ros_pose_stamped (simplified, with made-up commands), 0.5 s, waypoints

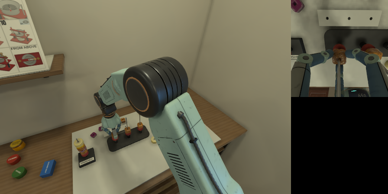R 507 144 109, 0 0 -100, -50 -87 0, 29, tips 0 -23 146, 19 11 146, -19 11 146. Base. Camera 48 172 695, 71 -35 -61, -44 -90 0
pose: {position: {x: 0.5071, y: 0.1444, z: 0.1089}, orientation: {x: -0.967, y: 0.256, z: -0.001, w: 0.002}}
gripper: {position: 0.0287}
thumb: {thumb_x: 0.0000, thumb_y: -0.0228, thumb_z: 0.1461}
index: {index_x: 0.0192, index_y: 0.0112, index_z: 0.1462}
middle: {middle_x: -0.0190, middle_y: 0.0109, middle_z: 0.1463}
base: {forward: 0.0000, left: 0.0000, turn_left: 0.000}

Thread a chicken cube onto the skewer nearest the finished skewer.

pose: {position: {x: 0.5066, y: 0.1450, z: 0.1241}, orientation: {x: -0.967, y: 0.255, z: 0.001, w: 0.002}}
gripper: {position: 0.0387}
thumb: {thumb_x: 0.0000, thumb_y: -0.0291, thumb_z: 0.1464}
index: {index_x: 0.0243, index_y: 0.0146, index_z: 0.1466}
middle: {middle_x: -0.0239, middle_y: 0.0143, middle_z: 0.1467}
base: {forward: -0.0005, left: -0.0001, turn_left: 0.000}
